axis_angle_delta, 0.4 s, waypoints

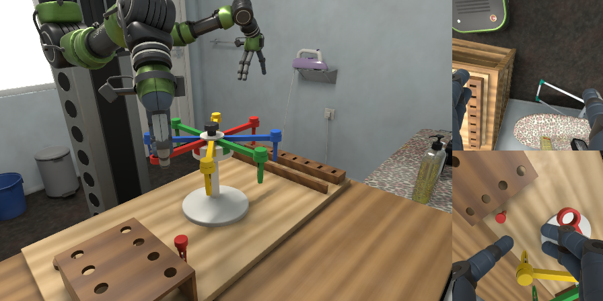R 497 -336 240, -4 3 -100, -71 71 5, 32, tips 0 -25 145, 12 24 147, -12 24 147. L 330 382 260, 0 0 -100, 17 99 0, 126, tips 0 75 145, 12 -74 147, -12 -74 147. Base. Camera 836 -679 449, -48 78 -41, 86 51 -3

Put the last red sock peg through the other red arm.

right position: 4.9 -3.7 -8.3; rotation: 0.01 -0.09 1.00 8.6; gripper: 3.1; thumb: 0.0 0.1 0.0; index: 0.0 0.0 0.0; middle: 0.0 0.0 0.0
left position: 0.0 0.0 0.0; rotation: 0.65 -0.75 0.07 0.1
base: 0.0 0.0 0.0
